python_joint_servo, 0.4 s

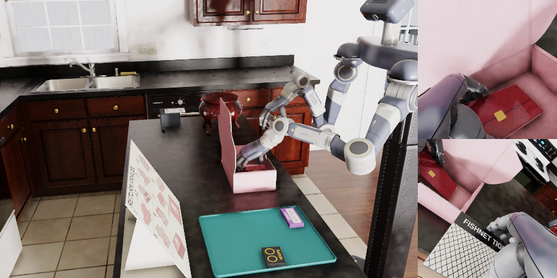R joints 31 18 -31 131 9 -109 8, 407 -205 143, 0 0 -100, 100 0 0, 95, tips 15 -12 123, 21 98 126, 4 97 125, -12 98 122, -27 94 107. L joints 29 60 -83 84 41 -56 60, 575 14 65, -3 -34 -94, -100 7 0, 78, tips 15 -1 125, 20 -95 127, 4 -93 126, -12 -91 121, -28 -93 108. Torso joints 675. Base. Camera 925 1406 750, -12 -92 -37, -99 14 -2
right.servo_j([0.544, 0.323, -0.543, 2.286, 0.153, -1.903, 0.135])
right.gripper.move(0.095)
right.move_thumb(0.015, -0.012, 0.123)
right.move_index(0.021, 0.098, 0.126)
right.move_middle(0.004, 0.097, 0.125)
right.move_ring(-0.012, 0.098, 0.122)
right.move_little(-0.027, 0.094, 0.107)
left.servo_j([0.511, 1.054, -1.456, 1.469, 0.716, -0.969, 1.052])
left.gripper.move(0.078)
left.move_thumb(0.015, -0.001, 0.125)
left.move_index(0.020, -0.095, 0.127)
left.move_middle(0.004, -0.093, 0.126)
left.move_ring(-0.012, -0.091, 0.121)
left.move_little(-0.028, -0.093, 0.108)
torso.move(0.675)
base.move(0.000, 0.000, 0.000)

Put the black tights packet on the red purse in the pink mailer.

right.servo_j([0.545, 0.320, -0.543, 2.284, 0.152, -1.899, 0.133])
right.gripper.move(0.080)
right.move_thumb(0.014, 0.000, 0.126)
right.move_index(0.021, 0.094, 0.127)
right.move_middle(0.004, 0.090, 0.125)
right.move_ring(-0.012, 0.097, 0.122)
left.servo_j([0.513, 0.996, -1.494, 1.419, 0.663, -0.896, 1.052])
left.gripper.move(0.064)
left.move_thumb(0.014, -0.011, 0.125)
left.move_index(0.020, -0.096, 0.127)
left.move_middle(0.005, -0.085, 0.125)
left.move_little(-0.027, -0.093, 0.108)
torso.move(0.676)
